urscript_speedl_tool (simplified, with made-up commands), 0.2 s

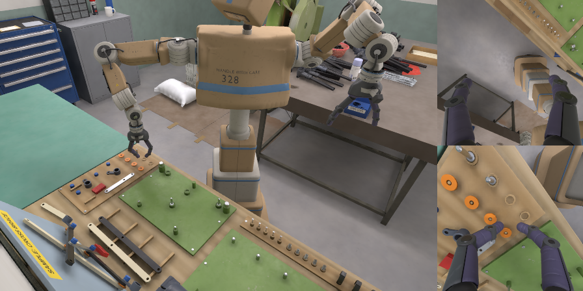R -340 842 997, 1 100 0, 99 -1 12, 21, tips 0 -19 146, 0 19 146. L 443 466 740, 0 100 0, -100 0 -2, 126, tips 0 75 146, 0 -74 147. Base. Camera 900, 2 61 79, 100 -3 0

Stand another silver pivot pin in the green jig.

right: speedl(in_tool([0.184, -0.091, -0.001, 0.06, 0.00, 0.00]), a=5)
right: rq_move(211)
right: set_thumb([0.000, 0.000, 0.000])
right: set_index([0.000, 0.000, 0.000])
left: speedl(in_tool([-0.002, 0.001, 0.000, 0.00, 0.00, 0.00]), a=5)
left: rq_move(0)
left: set_thumb([0.000, 0.000, 0.000])
left: set_index([0.000, 0.000, 0.000])
set_base([0.000, 0.000, 0.00])
